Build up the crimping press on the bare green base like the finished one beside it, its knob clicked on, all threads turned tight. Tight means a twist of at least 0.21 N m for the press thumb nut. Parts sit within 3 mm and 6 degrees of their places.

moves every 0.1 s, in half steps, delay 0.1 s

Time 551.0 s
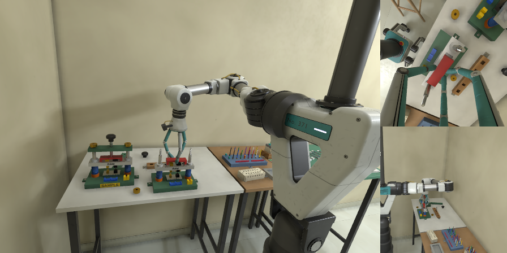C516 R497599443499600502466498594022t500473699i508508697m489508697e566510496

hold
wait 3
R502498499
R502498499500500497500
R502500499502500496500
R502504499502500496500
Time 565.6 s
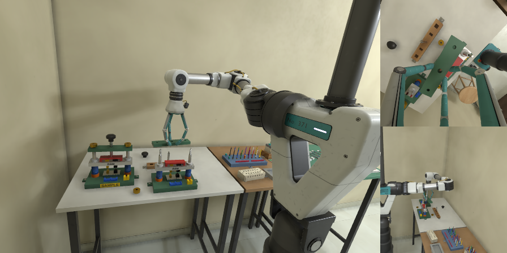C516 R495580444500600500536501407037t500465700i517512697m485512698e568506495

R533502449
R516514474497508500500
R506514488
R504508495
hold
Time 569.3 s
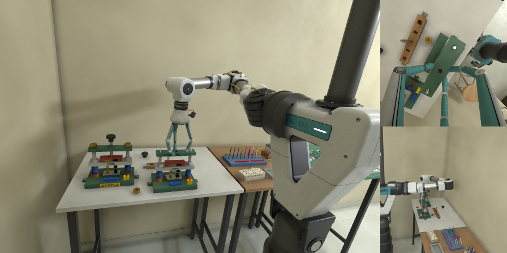C516 R499589438499600501529502404038t500466699i516513698m485513698e565506495

Rt500498500
Rt500498500i503500500m498500500
Rt500498500i503500500m497501500
Rt500495500i509503501m491503501
Rt500490500i519508501m480508501
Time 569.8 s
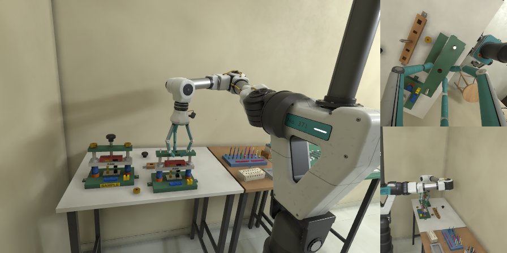C516 R499590438499600501529502404046t500461699i520514698m481515698e565506495

Rt500493500i517508501m483507501
Rt500498500i510504501m489504501
Rt500503500
Rt500504500
hold
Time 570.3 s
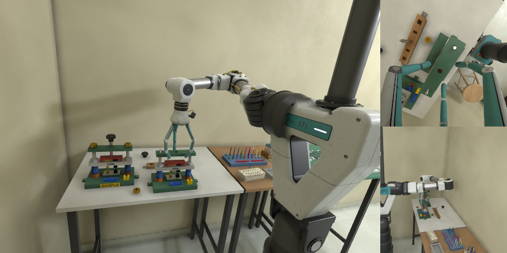C516 R499590438499600502529502404072t500456699i537521699m464521699e565506495

hold
hold
R502472499
R502450503500496500500t500503500i498499500m502499500
R505444524500474500500t500508500i493496500m507496500
R508454546500448500500t500512500i490494500m510494500e558488498
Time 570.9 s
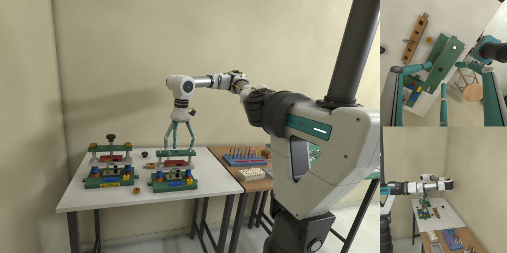C516 R499584439499600501532502405066t500461699i534520699m466520700e567505495

R507470561500426500500t500512500i490494500m510494500e565492498
R508480566500416500500t500503499i496498499m504498499e564496496
R508488563500410500500t500509498i488493497m512493497e555498495
R508490559500408500500t500502500i497499500m502499500e551500495
R508492556502406499500t500507499i492496499m508495499e545502497
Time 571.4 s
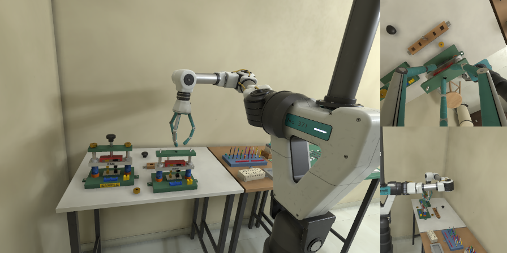C516 R500580451498600500577501436034t500475698i520511698m481511698e579504495

R507494554502406499500t500498501i503502502m496502502e538506498
R507500551502406499500
R506506550500406500500
R507518544500406500500m499501500
R505528538500406500500i501500500
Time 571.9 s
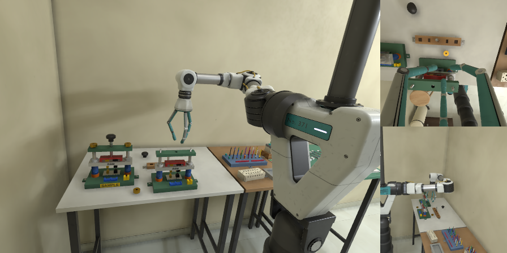C516 R501581462499600499600501495040t500474699i522513700m477513700e585505494

R504540529502406499500e508516501
R504550522502406499500e504516502
R502558516502406499500e501518504
R503568510502410499500e496518505
R502590506503426500500
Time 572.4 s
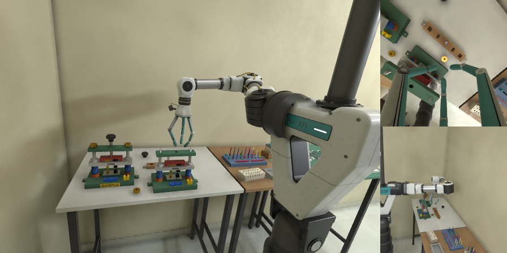C516 R502591467500600500583500556040t500474699i523513700m477513699e586508494

R501612502501446502500
R502624499500468500500
R502622499e466518507
R502600499
R500576497
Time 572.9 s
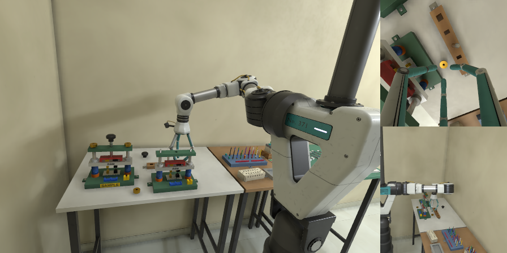C516 R502614467501600500567500574040t500474699i523513700m477513699e580511496

R502548496
R502528496
hold
R502504499
hold
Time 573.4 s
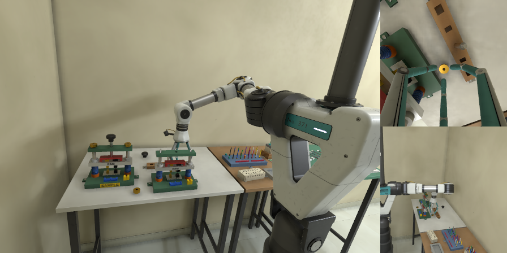C516 R502621467500600500567500574040t500474699i523513700m477513699e578512496

hold
hold
R502504499500520500500
R500510500501540502500
R500516500501546502500
R499520498500540500500
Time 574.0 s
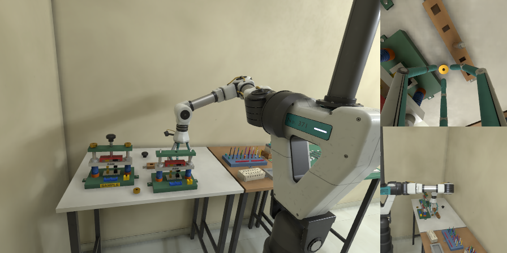C516 R502622468500600500575500566040t500474699i523513700m477513699e577512496

R500518497e488510501
R500516497500512500500t500502500i497499500m502499500e494510502
Rt500504500i495497500m504497500
hold
Rt500504500i496497500m504498500
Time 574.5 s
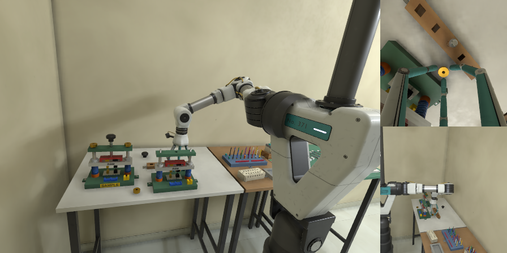C516 R501626468500600500584500555033t500476699i519511700m480512699e576513496

Rt500504500i496497500m504498500
Rt500504500i495497500m504498500
Rt500504500i499500500m504498500
Rt500503499i495498498m504497498
R502498499t500507498i489494496m510494496
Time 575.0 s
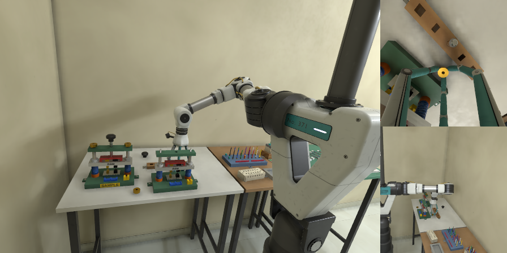C516 R501626467500600500584500555026t500481700i517510700m483510700e576513496

Rt500509497i485491495m513492495
Rt500507497i489493496m511494496
Ri490494496
Rt500507498
Ri490495496
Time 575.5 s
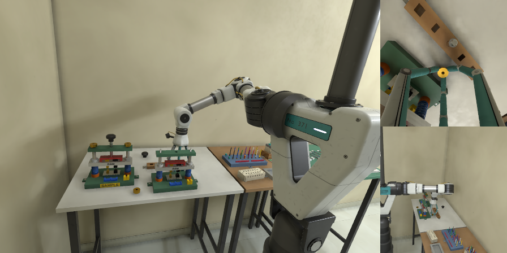C516 R501626468500600500584500555024t500481698i515508699m484509699e576513496

R502500499
hold
hold
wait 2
R502474496500492500500
R502450496500478500500
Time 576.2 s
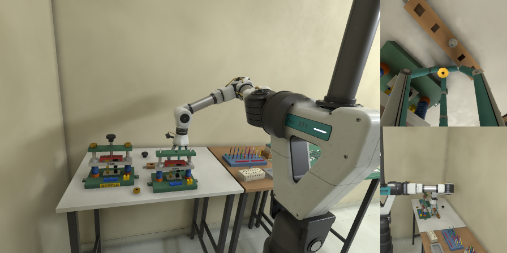C516 R502626468500600500584500555024t500481699i515508699m484509699e576513496

R502426496500456500500
R502412496500436500500e532490497
R504410495500422500500t500509498i488494496m512494496e531492495
R504412492500414500500t500510497i487493495m514493495e529494496
R506418491500412500500t500511497i485493495m516492495e524494495
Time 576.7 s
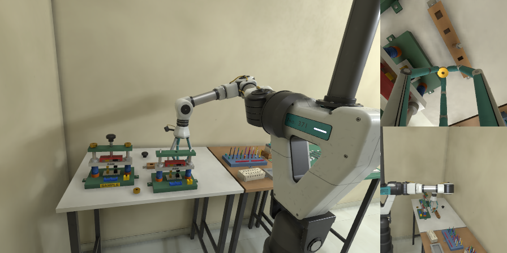C516 R502612467500600500559500581024t500481699i515508699m484509699e582510495

R506422491500410500500e519498496
R507426490500410500500m515491494
R506428488500410500500i485492495m516491494
R508430487500412500500
R510432483502412499500e512504499
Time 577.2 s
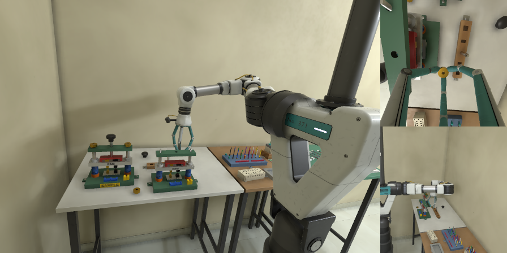C516 R503597466500600500502500600023t500482699i515508699m484509699e587509494

R512434479502412499500
R514434475500410500500
R517438468500410500500
R522442462500410500500
R528452450500410500500e507510500
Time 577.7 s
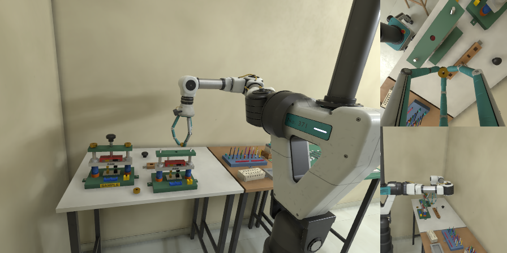C516 R505585461499600500444500583023t500482699i515508699m484509699e589509494

R534462441502412499500
R540472432500414497500
R542482428500418497500
R536496440499432498500
R526510454499452498500
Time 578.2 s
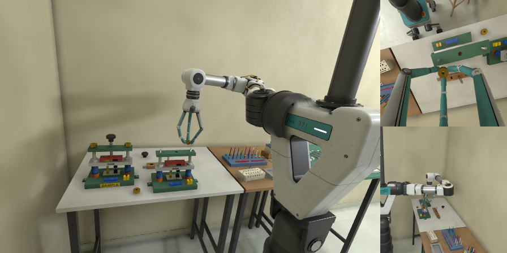C516 R512578450500600501407500537023t500482699i515508699m484509699e588511494

R516516474500472500500
R508514487
hold
hold
hold
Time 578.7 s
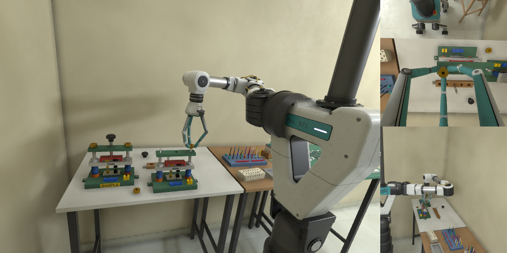C516 R514581445500600500402500521023t500482699i515508699m484509699e588511494

R500498497
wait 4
R500498497
Ri485493495m516490494
hold
hold
R500498497t500508498i487494496m514492495
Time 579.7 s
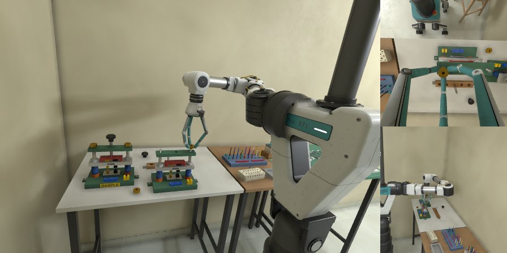C516 R514581445500600500402500521023t500482699i515509699m484509699e588511494

R500500497t500506498i490496497m512494496
hold
R500502497
R500502497
R500504497
R500506497
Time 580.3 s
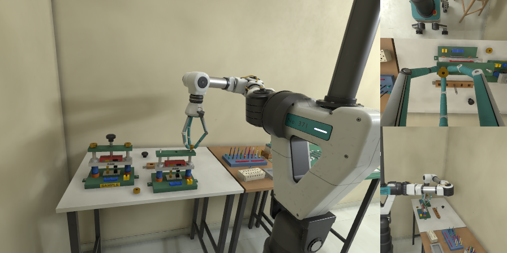C516 R514582445500600500402500521024t500481698i515509699m484509699e588511494

R500506497
R500508497e506508501
R500508497
R500508497
hold
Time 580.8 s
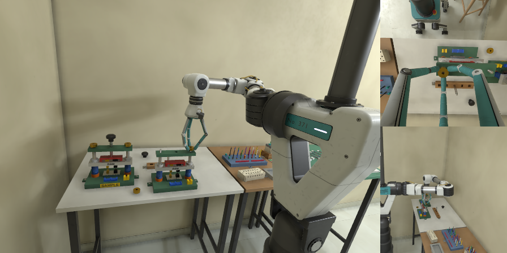C516 R514584445500600500402500521024t500481699i515509699m484509699e588512494

hold
R500498497t500508498i488494496m514492495
Rt500509498i487493496m515492495
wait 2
Rm515492494
hold
R500498497500502500500t499511497i484492494m518490493
R500498497500516500500t499508498i488495496m514493495
R502498499500534500500
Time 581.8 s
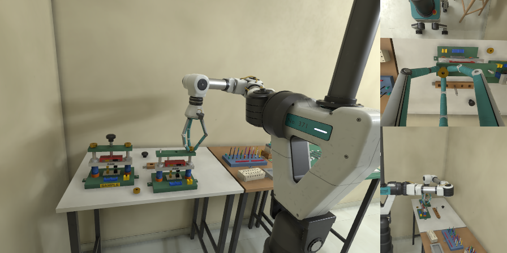C516 R514584445500600500403500523023t500481699i515508699m484509699e588512494

R502498499500556500500
R500498497500578500500m514492495
R500498497500606500500e503490498
R499498498500632500500
R500498500500650500500
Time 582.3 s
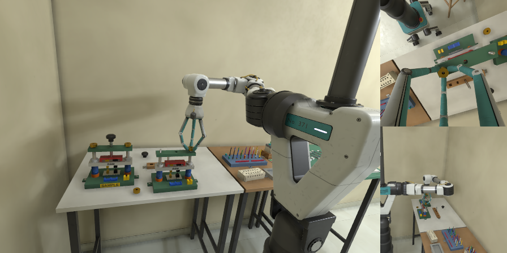C516 R514584445500600500430500572024t500482699i515508699m484510699e588510494

R502498499500658500500e506482495
R502498499500662500500
R502500499500662500500e506484495
R502498499500662500500
R502498499502662499500i486495496m514490495
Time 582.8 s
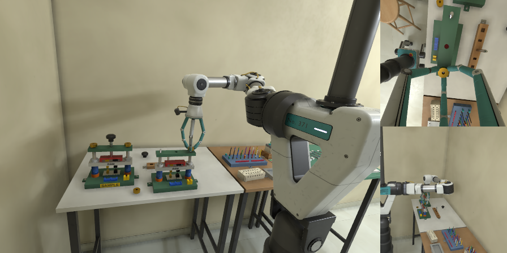C516 R514584446500600500542500591024t500482699i516508699m485510699e589506493

R502498499502664499500e506478495
R503498498500664500500
R503498498501664502500
R503498498500662500500e509474491
R502500496500662500500
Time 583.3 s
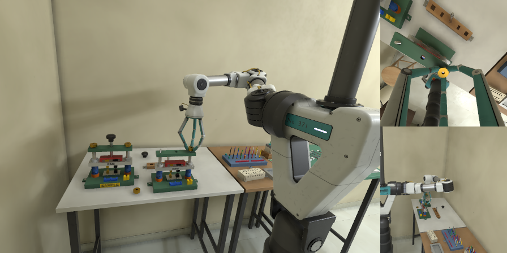C516 R515584446500600500599500514024t500481699i515508699m484509699e590500492

R502500496500662500500e506474491
R502498496500664500500
R502498496500664500500t500510497i484494495m516490494e505472489
R501500494500664500500t500508498i487496496m514491495
R501498494500662500500
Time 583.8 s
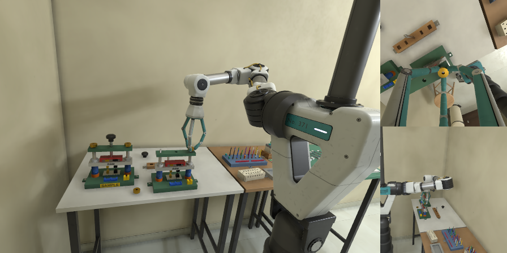C516 R515584446500600499556500417024t500481699i515508699m484509699e590494490

R501498494500662500500e499466488
R499500496500662500500
R499500496500656500500
R499498496500644500500e495466486
R500498497500602500500
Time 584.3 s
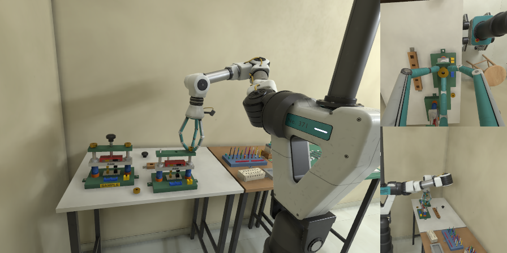C516 R515584445500600500454500411024t500481699i515508699m484509699e589486487

R500498497500560500500
hold
hold
hold
hold
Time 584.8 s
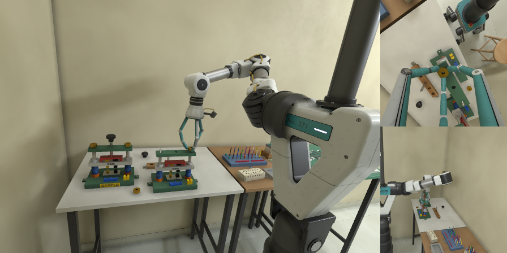C516 R515584445500600500432500427024t500481699i515509699m484509699e589485487

R500500497500496500500t500506498i490497497m511493496
R500500497500492500500t500502499i497499499m504498499
R500498497500476500500t500499500i501500500m499500500
R502498499500458500500t500499500i501501500m499501500
R502498499500422500500t500498500i502501500m499501500e504526509
R500500500500390500500t500498500i502501500m499502500
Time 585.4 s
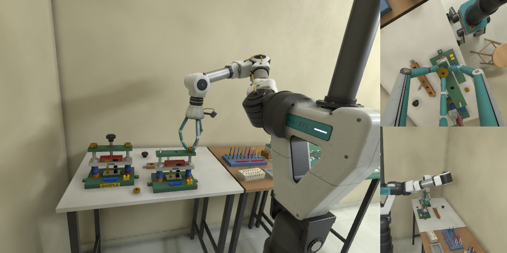C516 R515584445500600500444500417027t500479699i516509699m482510699e589486487

R499498498500366500500t500497500i503502500m498502500
R500498497500356500500t500498500i502501500e502540513
R500498497500350500500i503502500
R500498497500348500500
R500498500500348500500e501534512
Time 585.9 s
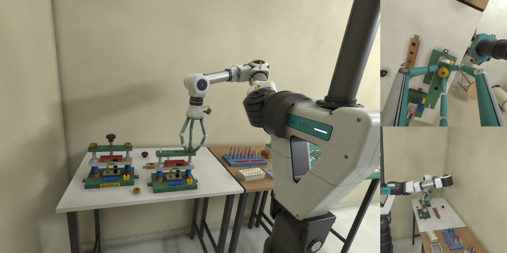C516 R515584445500600499532499405034t500476699i520512700m480512699e590493490

R500498500503350500500m499500500
R499498498501350502500e501534509
R500498497500348500500
R500498497500348500500
R502498499500348500500e502528506
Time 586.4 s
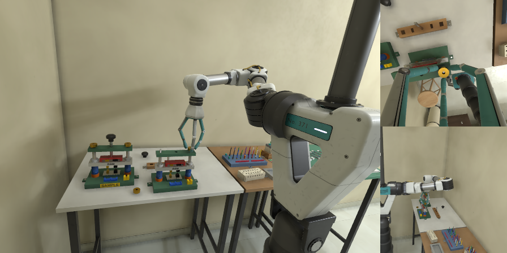C516 R514584446500600500598500479036t500476699i521512700m479512699e590499492

R502498499500348500500
R500498497500348500500
R500498497500350500500e502526506
R500498497500350500500
R500498497500348500500
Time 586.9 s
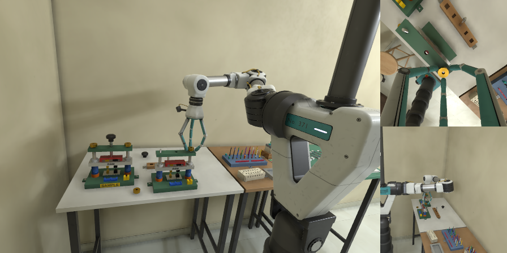C516 R514584446500600500568500573036t500476699i521512700m479512699e589504493

R500498497500348500500e505524506
R500498497500348500500
R500498497500348500500e504526505
R500498497500348500500
R500496497500350500500
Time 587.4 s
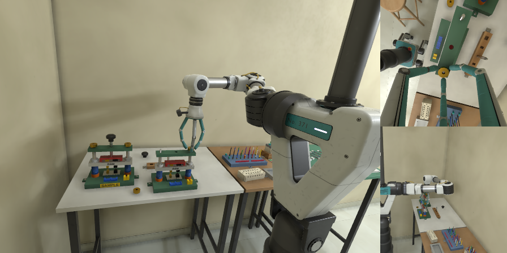C516 R514584446500600500471500596036t500476699i521512700m479512699e589508494

R502496496500350500500e504520502
R502498496500350500500
R500498497500348500500
R500498497500356500500t500501501i498499500m503499500e501518502
R500498497500398500500t500504501i496497500m504498500
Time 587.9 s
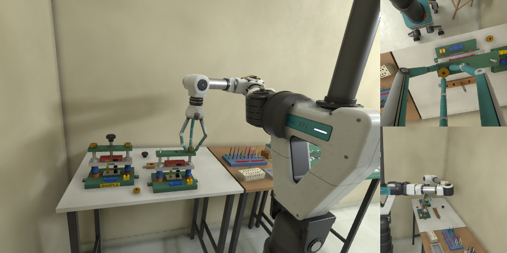C516 R514584446500600500403500525036t500476699i521512700m479512699e589512494

R502498499500450500500m504498500
R502498499500504500500t500506500i496498500m504497500
R502498499500546500500t500506500i495498500m504497500
R500498497500588500500t500501500i499500500m501500500e503492498
R500498497500624500500t500506497i492496497m507495497
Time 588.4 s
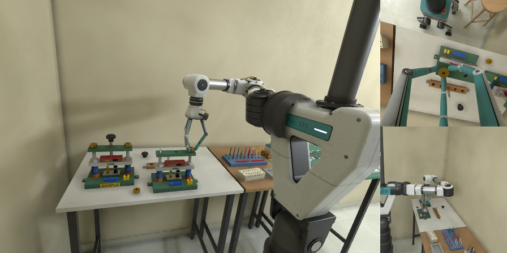C516 R515584446500600500400500507026t500482700i518509700m484510700e589512494

R500498497500646500500t500512495i484492494m514491494e502486496
R500498497500656500500t500517494i479489492m519486492
R500496497500660500500t500511497i486493495m511490495e505482496
R500496497500662500500
R500496497500664500500m511489495e504480495
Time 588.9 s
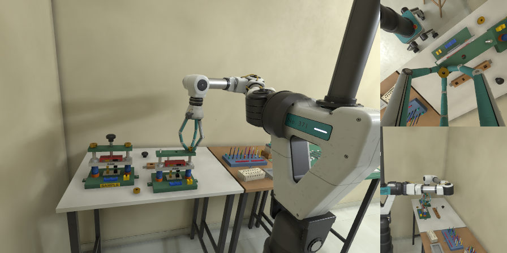C516 R514584446500600500452500588023t500482699i516509699m485511699e589508494

R500496497500664500500
R500496497500664500500e506482495
R500496497500662500500
R500496497500662500500
R500496497500662500500e505476494
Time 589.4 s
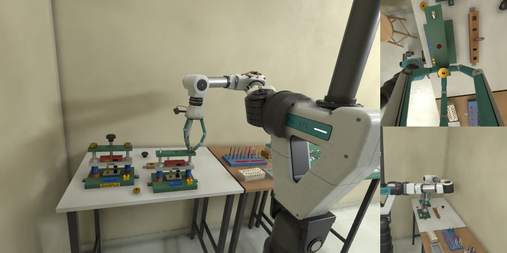C516 R514585446500600500557500582024t500482699i516509699m485510699e589504493

R502496496502664499500
R500496497500664500500e505480494
R500496497500664500500i487493495m511488495
R500496497500662500500
R500496497500662500500e503472490
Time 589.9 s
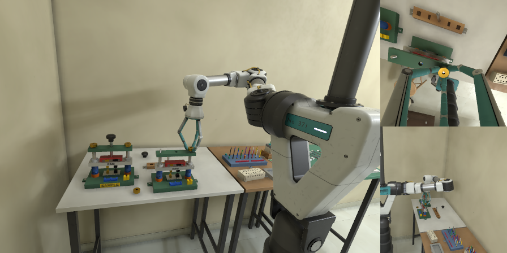C516 R515585446500600499599500484024t500482699i516509699m485510699e590498491

R500496497502662499500
R500496497502664499500e503472493
R500496497500664500500
R500496497500664500500
R500496497500662500500e501464487
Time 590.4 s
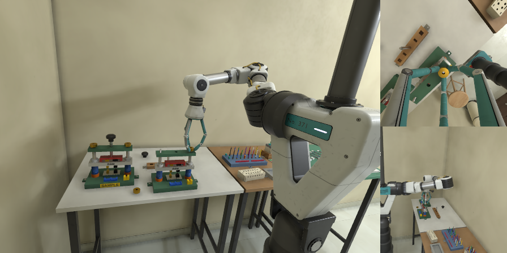C516 R515585446500600500530500405024t500482699i516509699m485510699e589492489

R500496497500662500500m511488495
R500496497500656500500e499466486
R502496499500622500500
R502496499500580500500
R502496499500542500500
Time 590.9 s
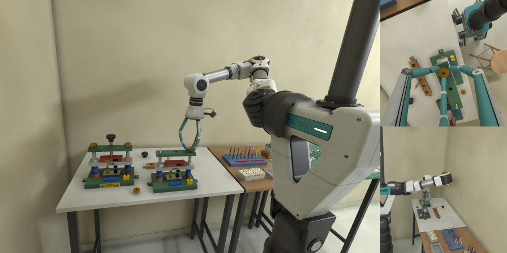C516 R515585445500600500435500424024t500482699i516509699m484509699e589485487

hold
Ri486492495m512488495
Rt500513496i485491494m514486494
Rt500511496i488492495m511488495
Rt500512496i486491494m513487494
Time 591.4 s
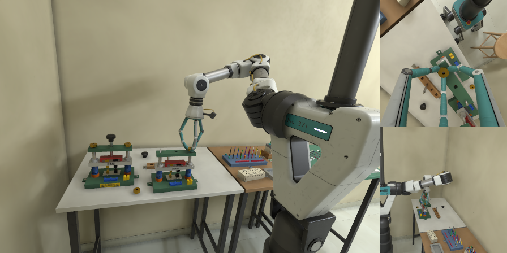C516 R515585446500600500426500432024t500482699i516509699m484509699e589485487

Rt500510497i489493496m510490496
R502494499500498500500t500503499i496498499m504496499
R502494499500492500500t500499500i501500500m499500500
R500496497500478500500t500499500i501501500m499500500
R500496497500458500500t500498500i501501499m498501499
R500498497500422500500t500498500i502501500m498501500e500526510
R500498497500388500500t500496500i503501500m497502500
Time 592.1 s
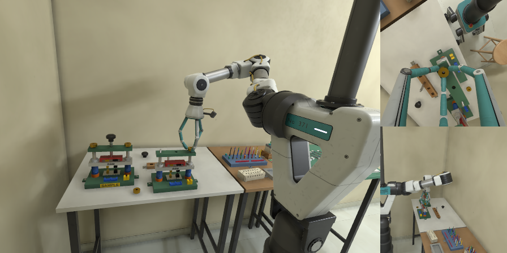C516 R515584446500600500442500419029t500479699i518511699m482511699e589486487

R500498497501364502500t500497500
R502498499501352502500e504540512
R500498497501348502500
R500498497502346499500
R500498497502346499500i501500500e499536513
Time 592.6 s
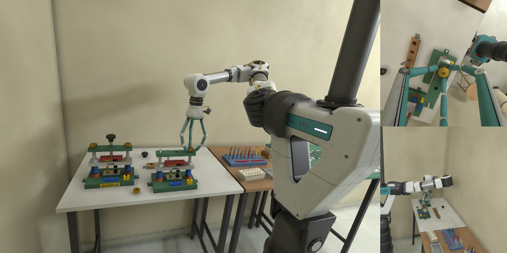C516 R514584446500600500535500406035t500476699i520512699m480512699e590493490

R502498499502348499500
R500498497500348500500
R502498499500348500500e503530508
R500498497500346500500
R500498497500346500500t500499500e503530508
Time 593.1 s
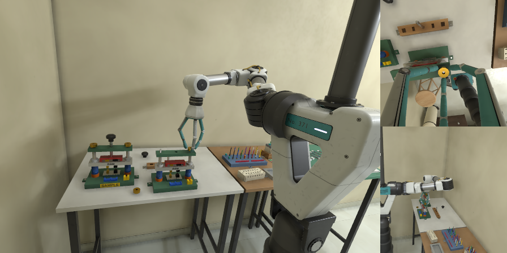C516 R515584446500600500599500483035t500476699i521512699m480512699e589499492

R500498497500346500500
R500498497500346500500e505528506
R502498496500346500500
R500498497500346500500
R500498497500346500500e504524505
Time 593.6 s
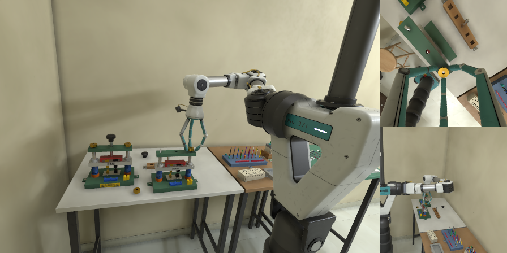C516 R515584446500600500563500577036t500475699i521512699m480512699e589504493

R502498499500348500500
R502498499500348500500
R502498499500346500500e502524503
R500498497500346500500
R500498497500346500500
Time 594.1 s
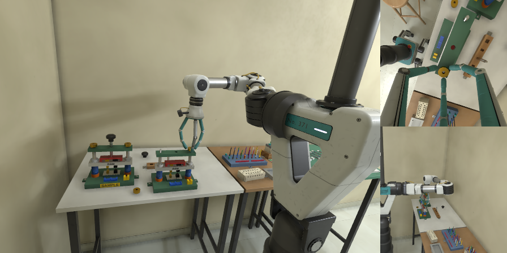C516 R515584446500600500464500593036t500475699i521512699m480512699e589508494

R500498497500346500500e498520501
R500496497500346500500
R500496497500346500500e502524503
R500498497500356500500t500502500i498499500m502498500
R500498497500398500500t500504500i496498500m504497500
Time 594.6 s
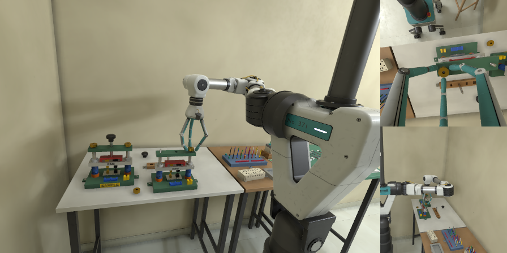C516 R514584446500600500401500516035t500476699i521512699m480512699e589512494

R500498497500450500500t500504500i496498500
R500498497500504500500t500504500i496498500m504498500
R500498497500546500500t500504500i496498500m504498500
R502498499502588499500t500504500i499500500m501500500e502492499
R502498499502622499500t500503499i495497498m505497498
